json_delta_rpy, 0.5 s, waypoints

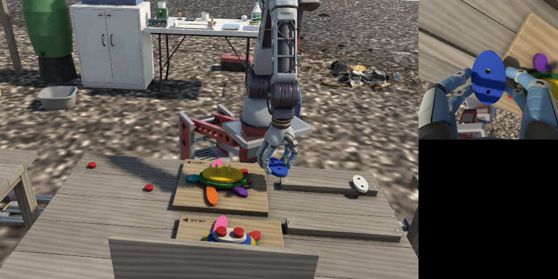R 647 -170 94, 1 1 -100, -7 -100 -1, 57, tips 18 -36 146, 18 37 146, -18 37 146, -18 -36 146. Camera 1434 -826 752, -77 40 -49, 45 89 2

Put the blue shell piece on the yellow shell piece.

{"arm": {"position": {"x": -59.2, "y": -125.2, "z": 34.1}, "rotation": {"roll": -0.2, "pitch": 0.1, "yaw": 49.1}, "grip": 0.33, "thumb": {"thumb_x": 0.0, "thumb_y": 5.6, "thumb_z": -0.7}, "index": {"index_x": 0.0, "index_y": -6.2, "index_z": -0.9}, "middle": {"middle_x": 0.0, "middle_y": -7.9, "middle_z": -1.0}, "ring": {"ring_x": 0.0, "ring_y": 7.0, "ring_z": -1.0}}}
